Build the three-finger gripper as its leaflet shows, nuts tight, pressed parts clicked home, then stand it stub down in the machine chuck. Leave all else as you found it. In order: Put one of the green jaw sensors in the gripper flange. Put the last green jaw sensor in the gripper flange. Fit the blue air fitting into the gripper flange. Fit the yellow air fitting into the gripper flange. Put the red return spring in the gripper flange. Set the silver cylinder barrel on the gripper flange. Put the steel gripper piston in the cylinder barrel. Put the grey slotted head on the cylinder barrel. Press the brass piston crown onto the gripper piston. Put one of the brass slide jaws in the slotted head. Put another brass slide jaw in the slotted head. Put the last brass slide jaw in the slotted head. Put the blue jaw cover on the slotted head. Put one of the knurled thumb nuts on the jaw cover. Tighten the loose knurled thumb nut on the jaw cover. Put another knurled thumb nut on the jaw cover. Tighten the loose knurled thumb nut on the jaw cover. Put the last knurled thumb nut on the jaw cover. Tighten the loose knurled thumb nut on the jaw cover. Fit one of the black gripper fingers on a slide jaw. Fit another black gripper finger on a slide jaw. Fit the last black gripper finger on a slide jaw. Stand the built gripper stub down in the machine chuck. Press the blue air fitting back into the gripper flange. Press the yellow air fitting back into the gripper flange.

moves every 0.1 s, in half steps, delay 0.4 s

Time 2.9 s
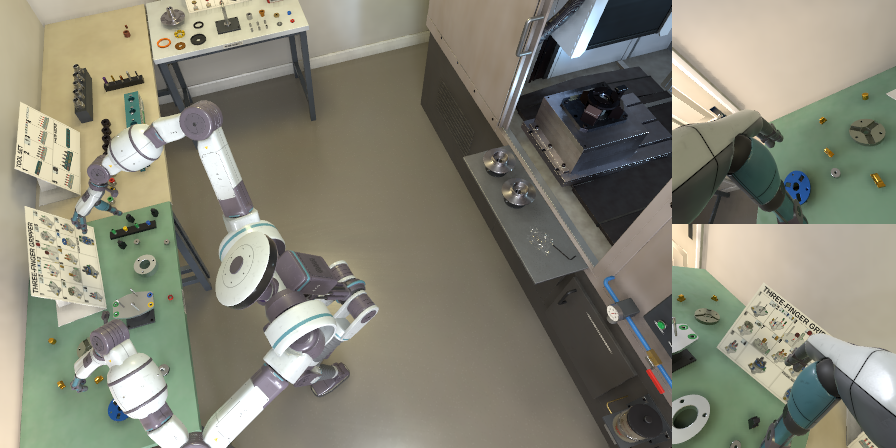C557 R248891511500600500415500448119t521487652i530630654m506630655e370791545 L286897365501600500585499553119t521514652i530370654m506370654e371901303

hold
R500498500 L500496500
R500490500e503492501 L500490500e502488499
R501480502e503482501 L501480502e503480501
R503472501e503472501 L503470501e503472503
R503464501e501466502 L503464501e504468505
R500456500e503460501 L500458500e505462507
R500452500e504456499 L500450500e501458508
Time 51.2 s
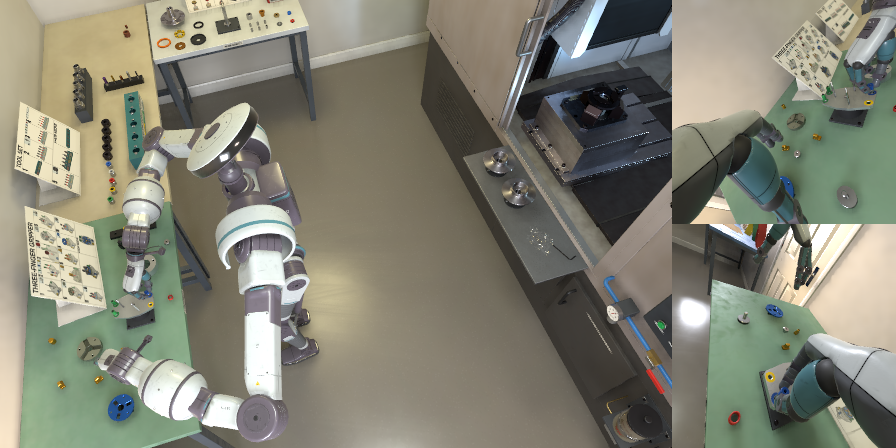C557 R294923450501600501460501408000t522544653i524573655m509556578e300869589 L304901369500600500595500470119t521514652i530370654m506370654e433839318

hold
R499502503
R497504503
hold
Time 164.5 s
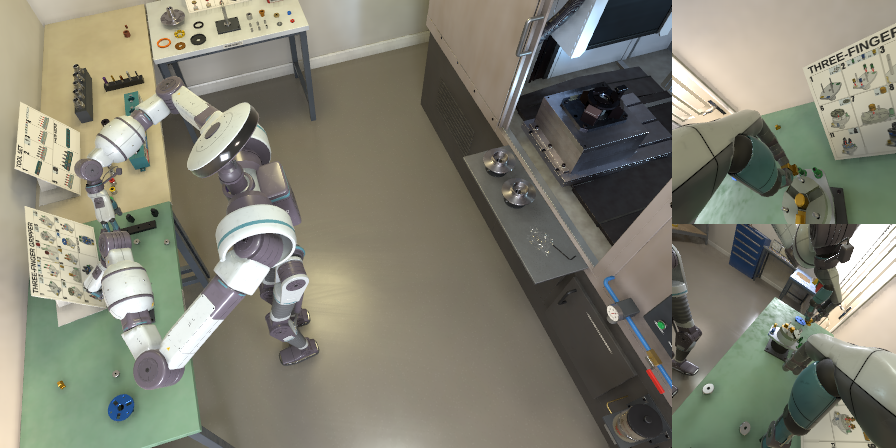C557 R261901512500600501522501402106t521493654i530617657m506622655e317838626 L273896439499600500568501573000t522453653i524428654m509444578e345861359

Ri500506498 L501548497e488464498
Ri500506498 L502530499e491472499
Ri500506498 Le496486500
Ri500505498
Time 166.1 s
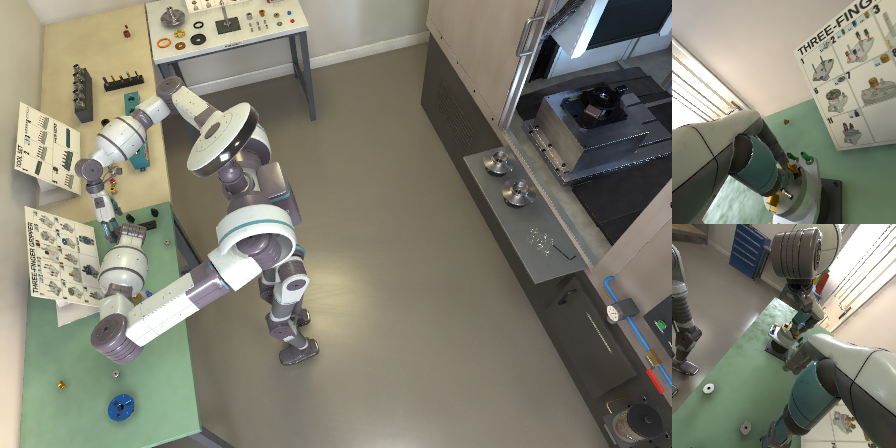C557 R261902513500600501522501402106t521493654i529617657m506622655e317838626 L275912445497597476560521577000t522453653i524428654m509444578e323834373

Ri501506498 L491502493520498481500e510454477
Ri500505498 L490504491522498480500e515464472
Ri500505498 L492504490519498484500e514484475
Ri500505498 L495502493
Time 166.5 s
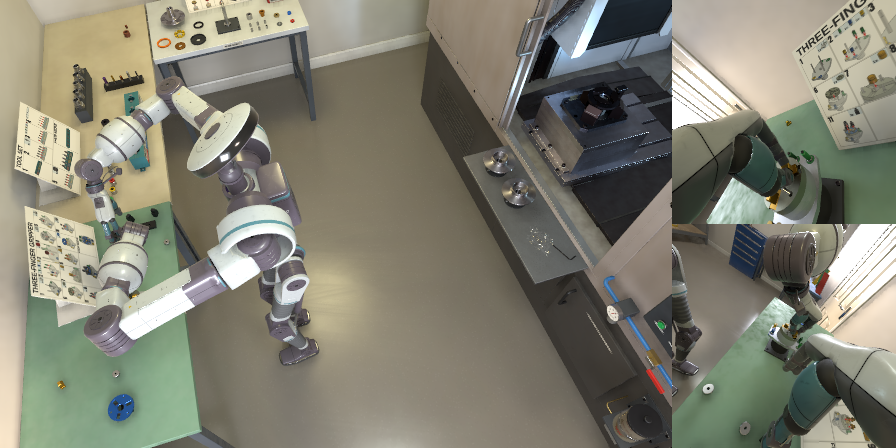C557 R261901512500600501522501402106t521493654i529617657m506622655e317838626 L276913445498597474560522577000t522453653i524428654m509444578e320829376

Ri500505498 L497502497
Ri500505498 L494500502
Ri500506498 L495500504504500505500
Ri500506498 L500502500512500513500
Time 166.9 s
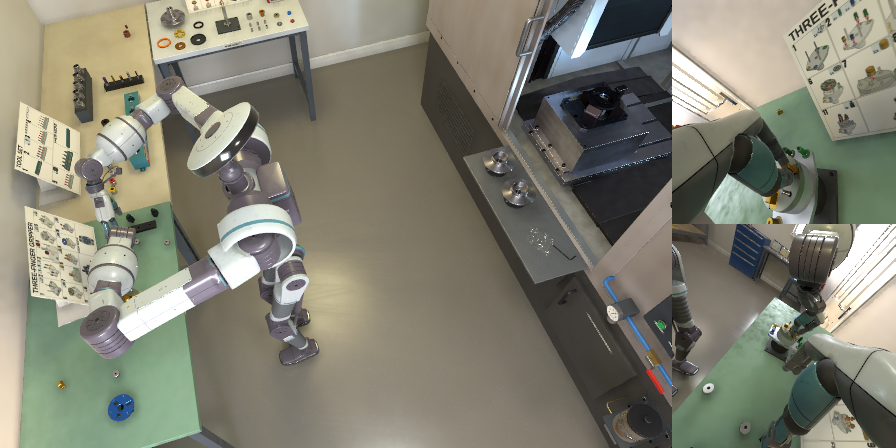C557 R261901513500600501522501402106t521493654i530617657m506622655e317838626 L274914444511599488560503580000t522453653i524428654m509444578e323822372

Ri500506498 L504504494516500517500
Ri500505498 L506506493515500516500
Ri500505498 L504506494510500509500
Ri500505498 L503504497504500505500
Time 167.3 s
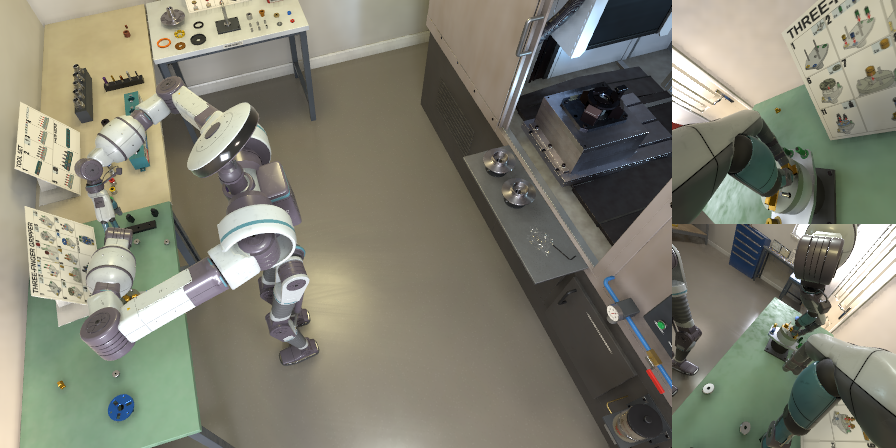C557 R261901513500600501522501402106t521493654i530617657m506622655e317838626 L274914444511599490560501580000t522453653i524428654m509444578e323822371

Ri501505498 L501504497
Ri501506498
Ri501506498
Ri500506498
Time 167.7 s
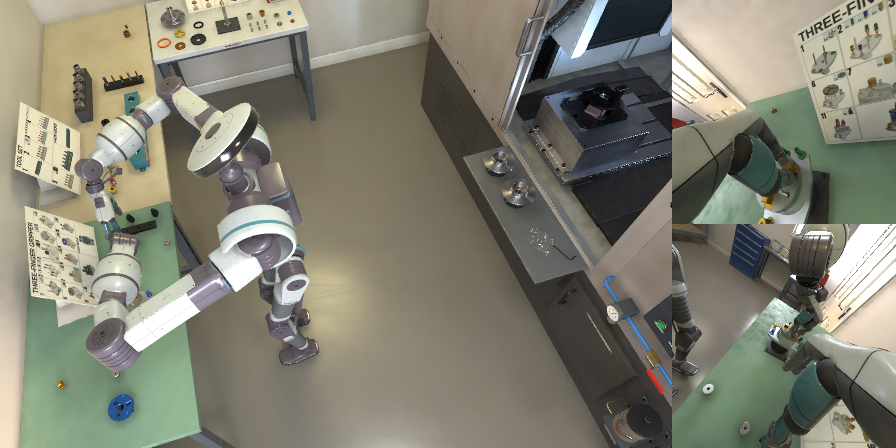C557 R261901512500600501522501402106t521493654i529617657m506622655e317838626 L274915444501600499560500580000t522454653i524428654m509444578e328824364

Ri500505498
Ri500509497
Rt500499500i498510497m500487499
Rt500496499i495511497m501455483
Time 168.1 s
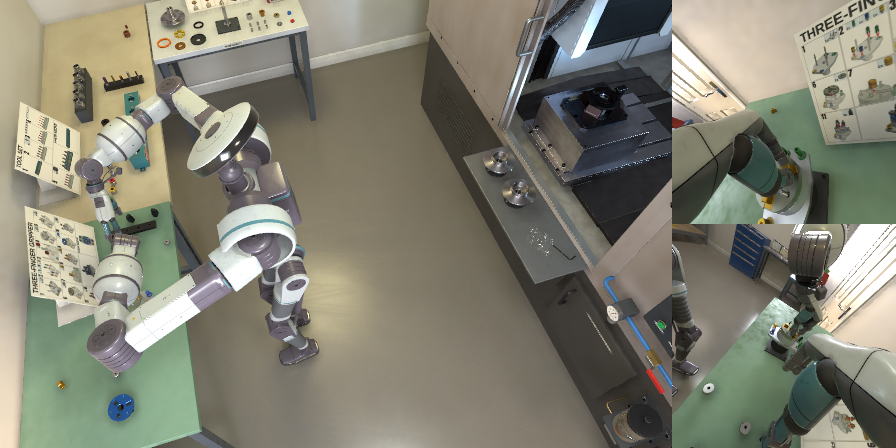C557 R261901513500600501522501402106t521493654i530617657m506622655e317838626 L275915443500600500560500580000t522454653i524428654m509444578e329825363

Rt500494499i493509497m502437455
Rt500494498i494507497m502451447
hold
Rm501495484
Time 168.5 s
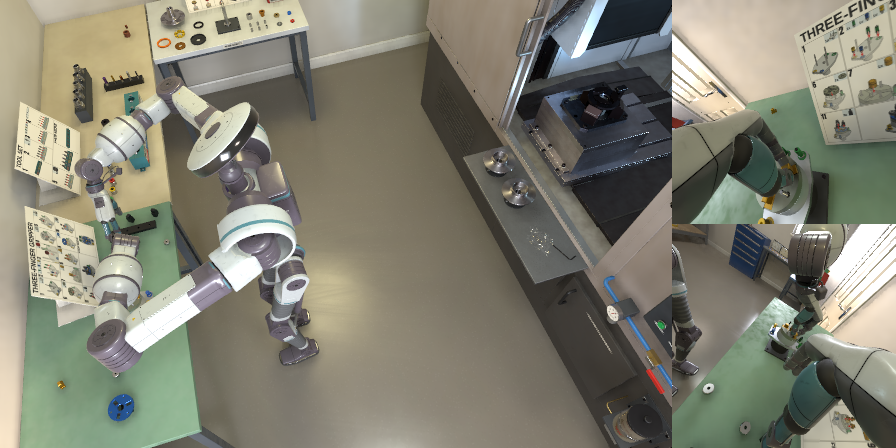C557 R261901513500600501522501402105t521492654i529621656m506614654e317838626 L275915443500600500560500580000t522454653i524428654m509444578e329825363

Rm501498492
Rm500500494
hold
hold
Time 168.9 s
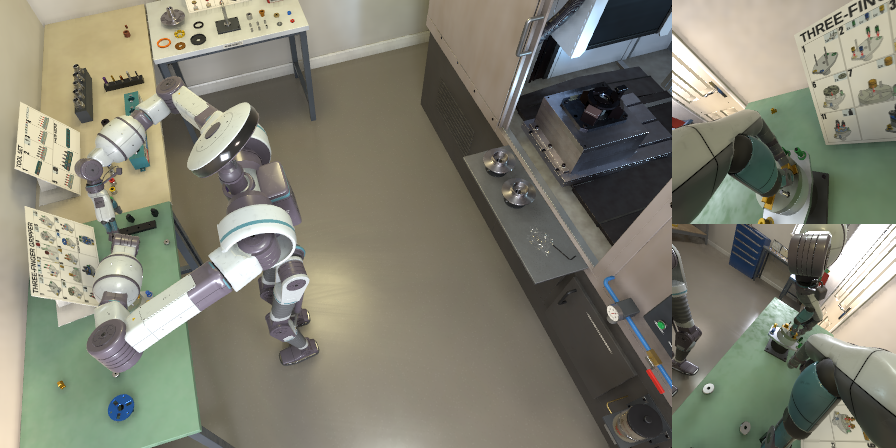C557 R261901513500600501522501402085t521486652i522628653m508555600e317838626 L275915443500600500560500580000t522454653i524428654m509444578e329825363

Rm500500499
L500500500
hold
hold
hold
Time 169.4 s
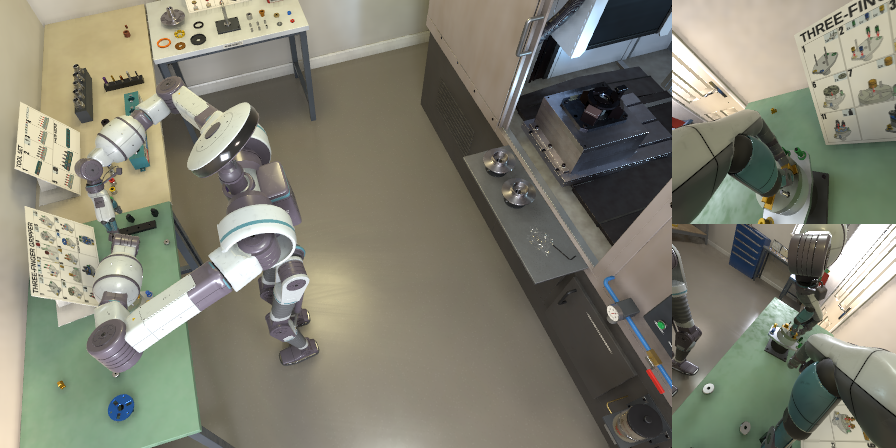C557 R261901513500600501522501402085t521486651i522628653m508555594e317838626 L275915443500600500560500580000t522454653i524428654m509444578e329825363

hold
R494504479500504500500t501509502i500497501 Lt501495499i501505499
R487510456500510500500t501513502i500493501 Lt500499500i500501500
R480516428500516500500t500515501i499490501 Lt500501500i500499500
R474520409500522500500t500512500i500490500 L499498498
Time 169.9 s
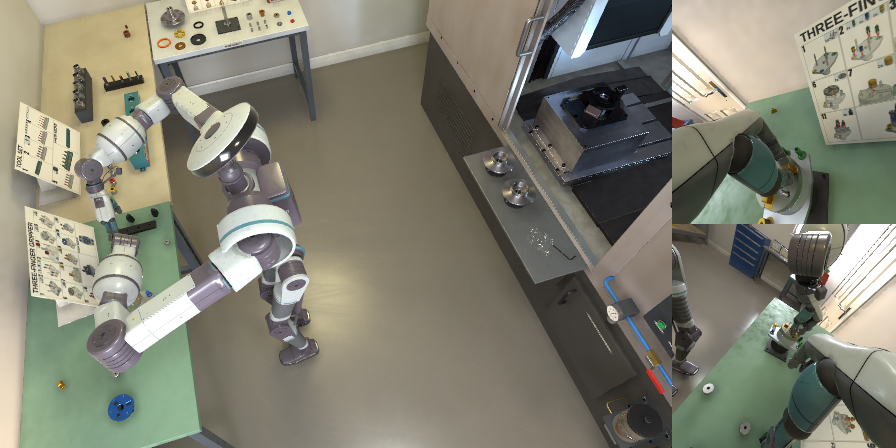C557 R261901512500600501522501402085t521486651i522628653m508554593e317838626 L275915443500600500560500580000t522454653i524428654m509444578e328825363

R472520399500524500500t500511500i500491500 L500480496t500501500
R470520398500524500500t500510500i500490500e450522434 L503458492i500499500
R470518398499522503500t500511500i500490500 L515438472500506500500t500503500i499497500
R472518399499522503500t500511500i500489500 L531434449500514500500t500505500m500501505e549448439
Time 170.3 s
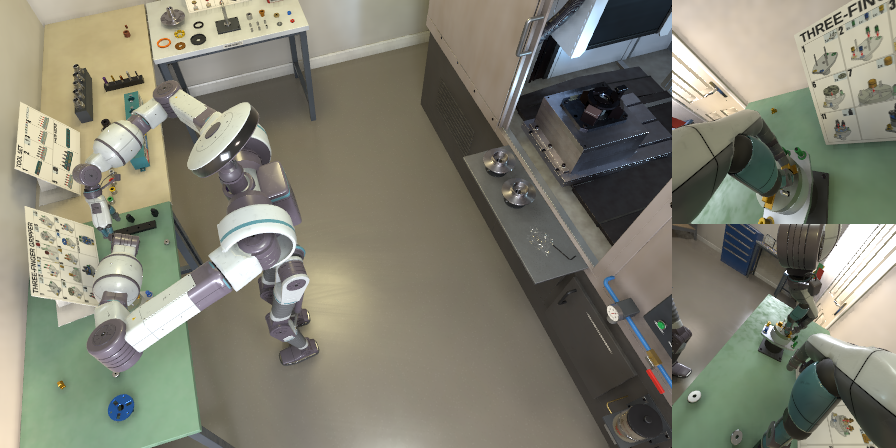C557 R258903504500600501515501401069t522498653i522620655m508554593e313841622 L275915444500600500560500580000t522455653i524427655m509444578e328825363

R474520398499524503500t500510500i500489500 L545450424500524500500m500500506e578450415
R473518396499524503500t500509500i500489500 L552472410500532500500i500499500m500504507e601462401
R473518395499524503500t500509500i501489500 L556486402499534498500i500499500m500501507e621472398
R472522397501524502500t500509500i501489500 L558492403499534498500m500499505e635480401
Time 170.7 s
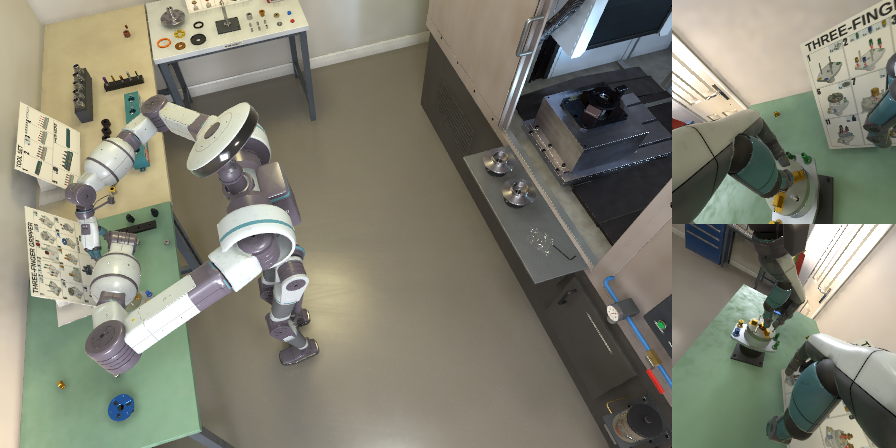C557 R251907483501600501498501400049t522511653i521607655m508554593e302846607 L276907441500600500561500579001t522456653i524426655m509444578e331820360

R471518400499524503500t500509500i501489500 L554488405500536500500m500498505e648484408
R473520401499524503500t499503500i500495500 L556490404502536499500m500500503e660488416
R473522401499524503500t500503500i500496500 L556492404502534499500m499501504e669494428
R472518397499524503500t500500499 L556490404500534500500m499500502e676500440
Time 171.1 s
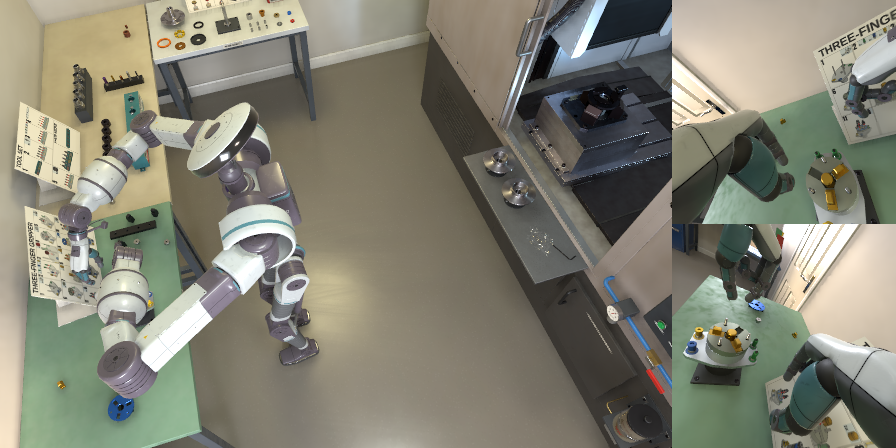C557 R246911462501600501481501402031t522523653i522594655m508554593e293851591 L286900423500600499576500565005t522460653i524423655m509447586e351811340

R470516398499524503500t501506499i501493499m500500498 L556490402500536500500e682506455
R472524399501524502500t500502500i500499500m501500500 L556494402502536499500e684514469
R472522399501524502500t500503500i500497499 L554492403502536499500e681520483
R470518398499524503500t500499500i500503500m500500501 L554490403500534500500e670526499
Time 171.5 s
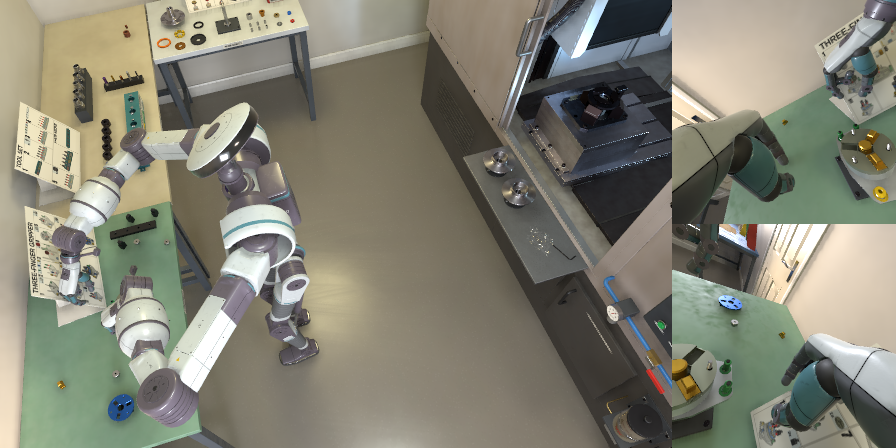C557 R239916441501600501464501407020t521530653i523585655m508554593e286856572 L298898403500600499590500543006t522461653i524423655m509446592e383809323

R473522401499522503500t500499500i500502500 L555492400500534500500
R473524401501524502500 L555492400500534500500
R472522399501524504500 L555492400502534499500
R470522398500524504500 L554492403502534499500e609532530
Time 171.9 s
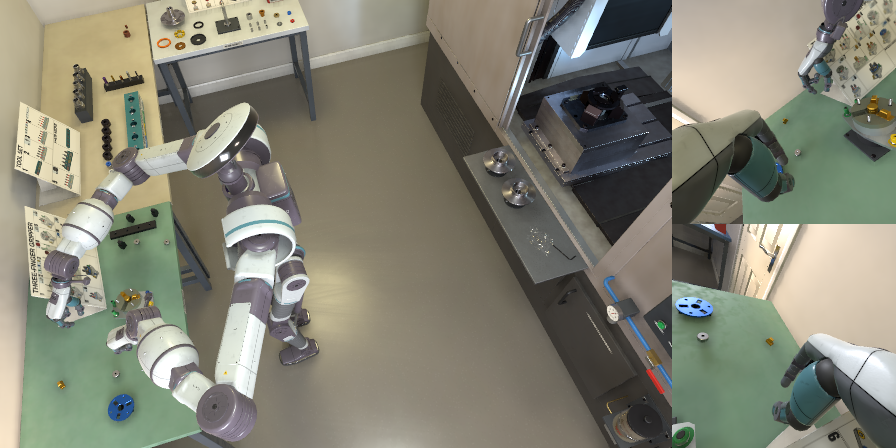C557 R234919422501600501450501413014t522533653i523581655m509554592e283859550 L308896386500600499598500521006t522461653i524423655m508445593e421811316

R471522400499524503500 L547492414500532500500e584528527
R472524403499522503500 L538494429500526500500e557522518
R475524415500518504500 L529494448500520500500
R480534435500514504500e531482401 L518496465501514497500
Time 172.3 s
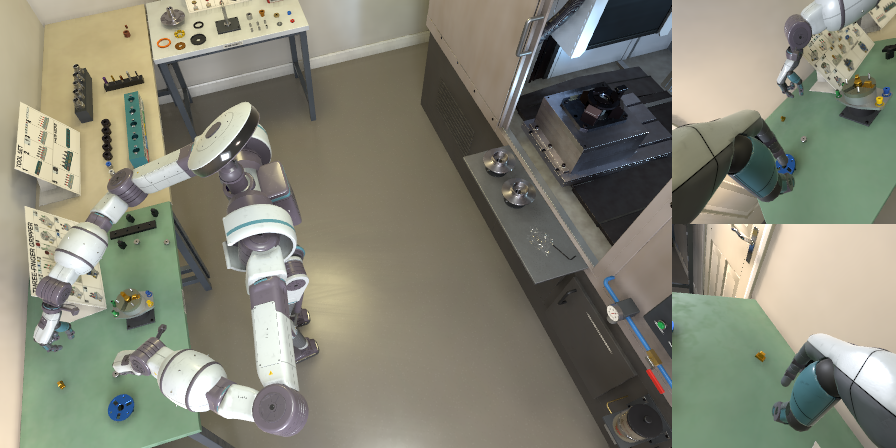C557 R227923398502600501435501424016t522533653i523583654m509554593e284861525 L321894363500600499600500492006t522461653i524423655m508445593e452817319

R490540463e518484437 L510500483
R491530484e510492470
R496520500
hold
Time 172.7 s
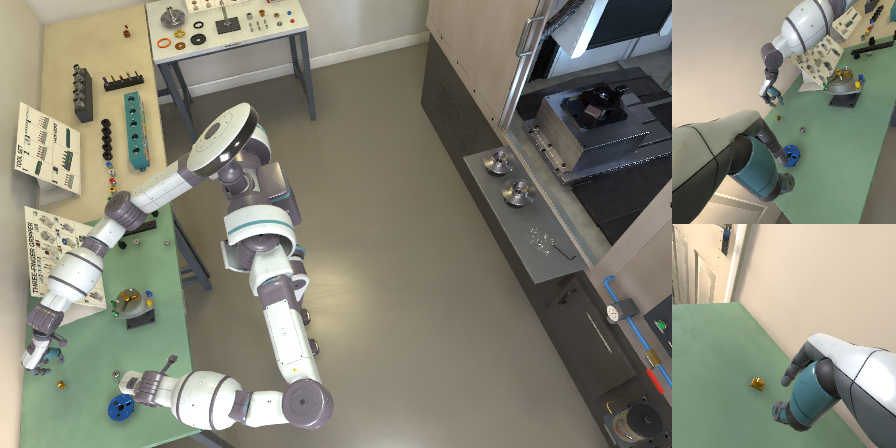C557 R221927380502600500425501434016t522533653i523583655m509554593e289860499 L329892349499600499597501474006t522461653i524423655m508445593e466822323

hold
hold
R502504499
hold
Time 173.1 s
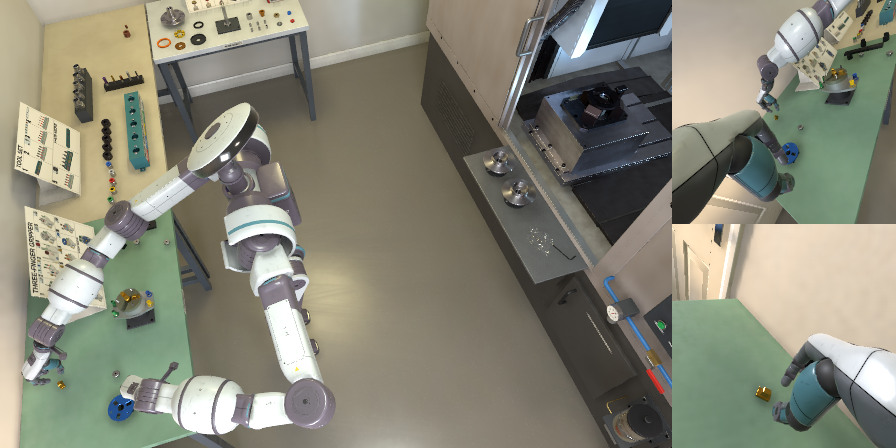C557 R219935373501600500422500437016t522533653i523583655m509554593e292858490 L331892345500600500595500470006t522461653i524423655m508445593e466822324

L497500499
R500502500
hold
hold
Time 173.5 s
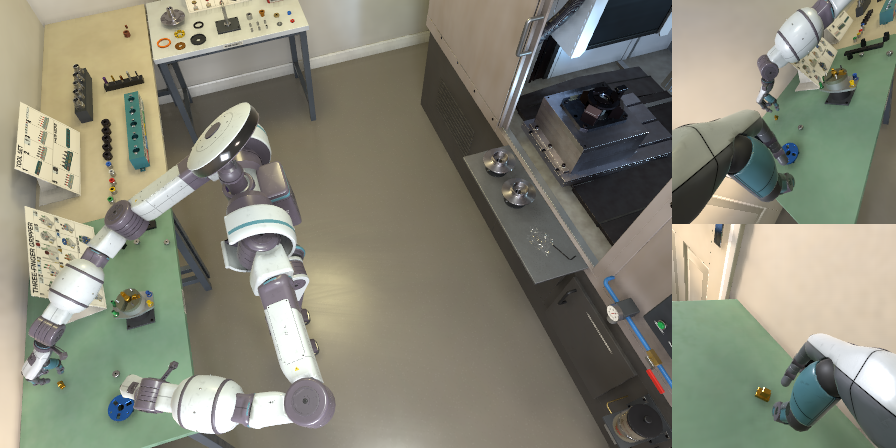C557 R219934373500600500422500437016t522533653i523583655m509554593e292858490 L331892346500600500595500470006t522461653i524423655m508445593e466822324

hold
R506510489502506499500
R511520478502512499500
R513528473500512500500
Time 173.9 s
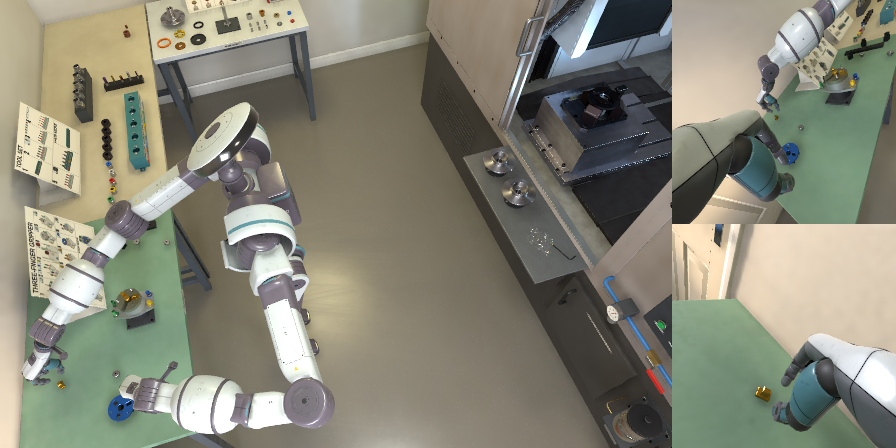C557 R219935373500600500422500437016t522533653i523583655m509554593e292858490 L331892345500600500595500470006t522461653i524423655m508445593e466822323

R508530482500508500500 L501500497
R503526492
R501518497
hold
